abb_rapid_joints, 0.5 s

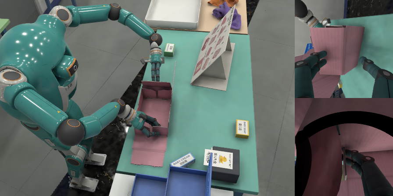R joints 86 48 -97 105 23 -63 15, 579 -125 30, 73 2 -68, -1 100 2, 0, tips 0 -7 145, 12 7 147, -12 7 146. L joints 58 62 -57 84 138 -46 -84, 535 140 89, 15 -86 -48, -2 48 -88, 82, tips 0 48 146, 12 -50 147, -12 -51 146. Torso joints 467. Base. Camera 750 -878 1139, -17 64 -75, 98 19 -6
T_ROB_R: MoveAbsJ [86.2,48.3,-97.1,105.1,23.0,-63.1,14.8], vmax, fine, tool0;
T_ROB_R: g_MoveTo 0.0;
T_ROB_R: Set_thumb [0.0,-7.0,145.1];
T_ROB_R: Set_index [11.5,7.2,146.9];
T_ROB_R: Set_middle [-11.5,6.6,145.6];
T_ROB_L: MoveAbsJ [58.5,62.1,-56.9,84.1,137.6,-46.4,-84.0], vmax, fine, tool0;
T_ROB_L: g_MoveTo 82.0;
T_ROB_L: Set_thumb [0.0,48.5,145.7];
T_ROB_L: Set_index [11.5,-49.7,146.6];
T_ROB_L: Set_middle [-11.5,-51.4,146.0];
Set_torso [466.7];
Set_base [0.0,0.0,0.0];

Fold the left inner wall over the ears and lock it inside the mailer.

T_ROB_R: MoveAbsJ [85.9,48.0,-97.3,104.6,22.8,-62.8,14.8], vmax, fine, tool0;
T_ROB_R: g_MoveTo 0.4;
T_ROB_R: Set_thumb [0.0,14.1,133.0];
T_ROB_R: Set_index [11.5,-14.7,135.8];
T_ROB_R: Set_middle [-11.5,-9.5,138.0];
T_ROB_L: MoveAbsJ [61.8,59.8,-59.3,83.9,135.4,-45.8,-79.9], vmax, fine, tool0;
T_ROB_L: g_MoveTo 39.5;
T_ROB_L: Set_thumb [0.0,22.0,141.7];
T_ROB_L: Set_index [11.5,-28.2,144.7];
T_ROB_L: Set_middle [-11.5,-30.6,145.9];
